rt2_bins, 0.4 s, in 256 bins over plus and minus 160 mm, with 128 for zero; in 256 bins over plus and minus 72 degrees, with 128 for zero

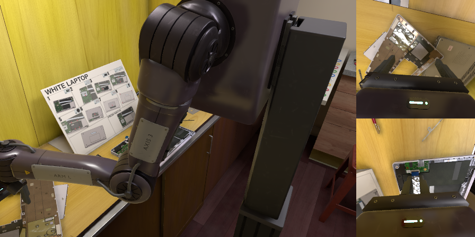R 438 -332 786, 0 0 -100, -100 8 0, 19. L 486 377 870, 0 0 -100, 0 100 0, 110. Base. Camera -117 596 1501, 38 -76 -54, -88 -47 5

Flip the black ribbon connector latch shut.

0 128 126 127 128 128 128 214 128 128 128 128 128 128 0 128 128 128
